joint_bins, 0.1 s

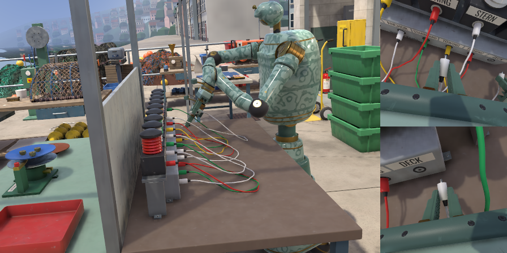R joints 92 11 -127 86 -151 61 -92, 564 -63 68, 57 0 -82, 0 -100 -1, 16. L joints 41 25 -36 114 63 -126 91, 530 178 197, 57 4 -82, 9 -100 1, 16. Torso joints 387. Base. Camera 616 1999 593, -3 -97 -25, -100 5 -7

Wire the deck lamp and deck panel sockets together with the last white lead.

128 128 128 128 128 128 128 0 133 125 125 117 123 139 118 1 128 128 128 128
